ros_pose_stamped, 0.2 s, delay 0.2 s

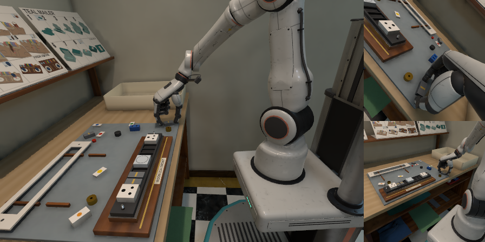R 444 -288 31, 1 0 -100, 97 23 1, 29, tips 21 32 177, 21 102 178, 9 62 105, -14 57 93, -30 56 84. Base. Camera 371 519 429, 1 -90 -45, -100 2 -6
pose: {position: {x: 0.4438, y: -0.2879, z: 0.0315}, orientation: {x: 0.620, y: 0.785, z: 0.002, w: 0.002}}
gripper: {position: 0.0289}
thumb: {thumb_x: 0.0210, thumb_y: 0.0317, thumb_z: 0.1767}
index: {index_x: 0.0212, index_y: 0.1019, index_z: 0.1783}
middle: {middle_x: 0.0091, middle_y: 0.0618, middle_z: 0.1053}
ring: {ring_x: -0.0143, ring_y: 0.0567, ring_z: 0.0933}
little: {little_x: -0.0304, little_y: 0.0559, little_z: 0.0844}
base: {forward: 0.0000, left: 0.0000, turn_left: 0.000}

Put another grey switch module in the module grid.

pose: {position: {x: 0.4437, y: -0.2878, z: 0.0416}, orientation: {x: 0.620, y: 0.785, z: 0.002, w: 0.002}}
gripper: {position: 0.0083}
thumb: {thumb_x: 0.0210, thumb_y: 0.0379, thumb_z: 0.1767}
index: {index_x: 0.0214, index_y: 0.0930, index_z: 0.1780}
middle: {middle_x: 0.0090, middle_y: 0.0619, middle_z: 0.1055}
ring: {ring_x: -0.0144, ring_y: 0.0569, ring_z: 0.0935}
little: {little_x: -0.0301, little_y: 0.0558, little_z: 0.0843}
